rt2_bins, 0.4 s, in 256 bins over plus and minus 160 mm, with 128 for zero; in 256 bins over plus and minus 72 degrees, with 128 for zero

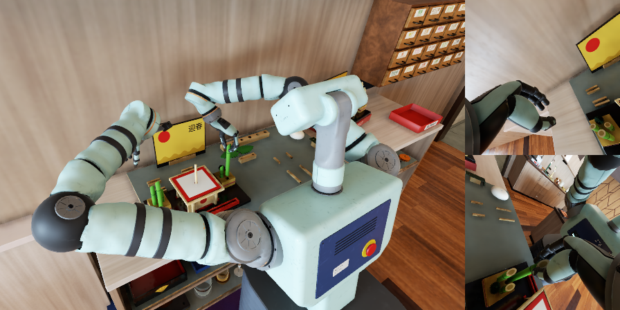R 468 17 1005, 0 -3 -100, -85 -53 2, 6, tips 13 30 104, 20 48 105, 5 49 105. L 498 331 1054, 0 0 -100, -94 -34 0, 22, tips 13 -22 105, 20 -57 105, 5 -57 105. Base. Camera -179 444 1584, 65 -45 -62, -53 -84 5

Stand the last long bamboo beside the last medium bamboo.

0 128 129 120 128 128 128 255 128 128 128 128 128 128 128 128 128 128 128 128 128 128 128 186 128 128 128 128 128 128 128 128 128 128 128 128
